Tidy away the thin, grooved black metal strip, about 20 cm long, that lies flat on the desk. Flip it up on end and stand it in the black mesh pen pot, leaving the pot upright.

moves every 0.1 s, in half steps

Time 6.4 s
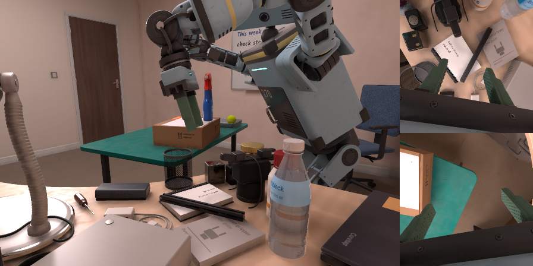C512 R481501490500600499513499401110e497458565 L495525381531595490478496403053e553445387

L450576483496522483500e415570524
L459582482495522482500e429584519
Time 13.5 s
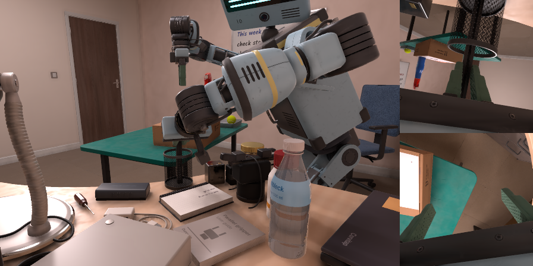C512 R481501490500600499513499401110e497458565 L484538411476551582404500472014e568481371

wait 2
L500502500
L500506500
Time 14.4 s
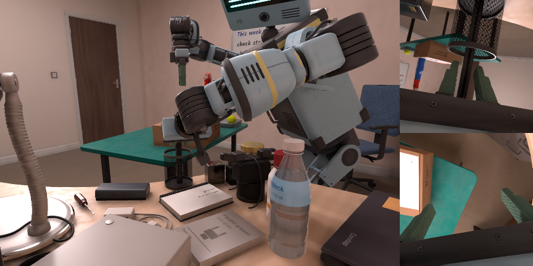C512 R481501490500600499513499401110e497458565 L484539411476552582404500472033e568481371

hold
L501496497500500500525
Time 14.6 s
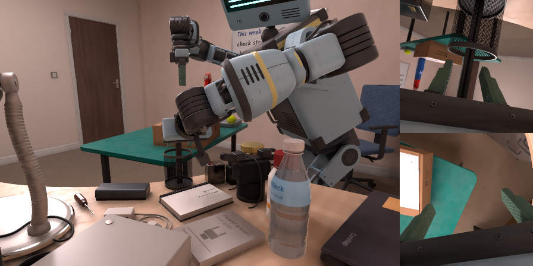C512 R481501490500600499513499401110e497458565 L484539411476552582404500472045e568481371

L504488485
L508476468500500500525
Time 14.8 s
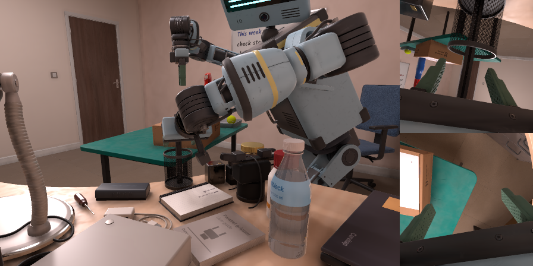C512 R481501490500600499513499401110e497458565 L484539411476552582404500472066e569481371

L514458452
L517442443500500500513
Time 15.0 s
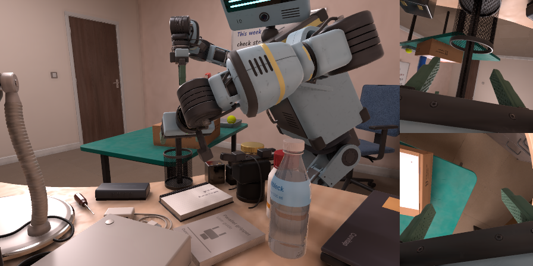C512 R481501490500600499513499401110e497458565 L485535406476552582404500472084e571480370

L518432440
L516430446500502500513
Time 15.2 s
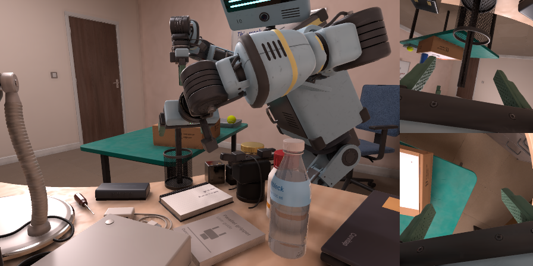C512 R481501490500600499513499401110e497458565 L487526398476552582404500472097e573478370

L513442458
L507458474
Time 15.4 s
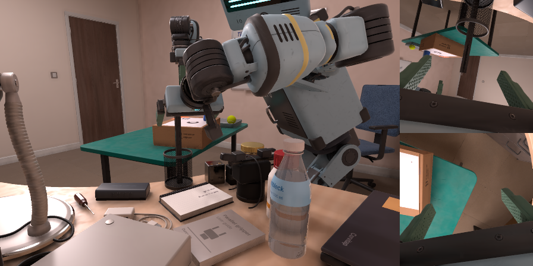C512 R481501490500600499513499401110e497458565 L489520393476552582404500472110e575477369

L504476488
hold
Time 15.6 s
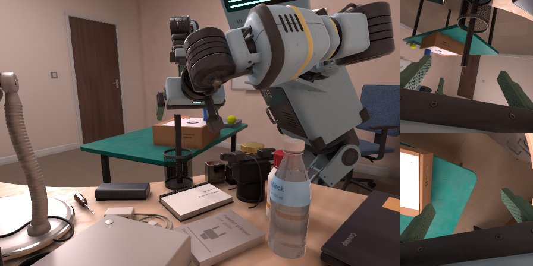C512 R481501490500600499513499401110e497458565 L489517391476552582404500472110e575476369

hold
hold
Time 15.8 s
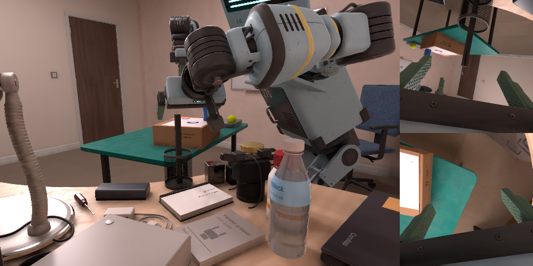C512 R481501490500600499513499401110e497458565 L489517391476552582404500472110e575476369

hold
hold
